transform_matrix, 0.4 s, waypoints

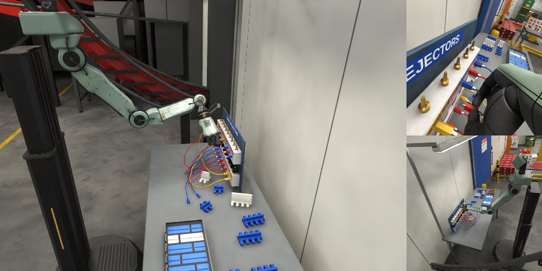R 750 -33 194, 30 1 -95, -6 -100 -3, 0, tips 22 42 129, 24 67 132, 8 55 76, -13 52 67. Base. Camera 387 -1327 885, 19 88 -43, 98 -21 1
matrix: 0.952 -0.062 0.301 0.750 -0.069 -0.998 0.014 -0.033 0.299 -0.034 -0.954 0.194; gripper: 0.000; thumb: 0.022 0.042 0.129; index: 0.024 0.067 0.132; middle: 0.008 0.055 0.076; ring: -0.013 0.052 0.067
base: 0.000 0.000 0.000

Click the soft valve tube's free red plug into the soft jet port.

matrix: 0.958 -0.045 0.283 0.760 -0.051 -0.999 0.014 -0.035 0.282 -0.028 -0.959 0.195; thumb: 0.022 0.047 0.127; index: 0.026 0.060 0.128; middle: 0.008 0.055 0.075
